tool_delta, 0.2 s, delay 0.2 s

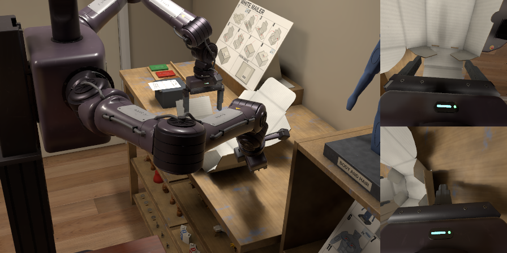R 183 741 1145, 11 82 56, 32 50 -80, 0. L 53 717 1445, 0 100 1, -92 1 -38, 110. Base. Camera 829, 1 48 88, 100 -1 0

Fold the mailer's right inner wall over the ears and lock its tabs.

R500499501500500500500 L500499501501500502500 B500500500
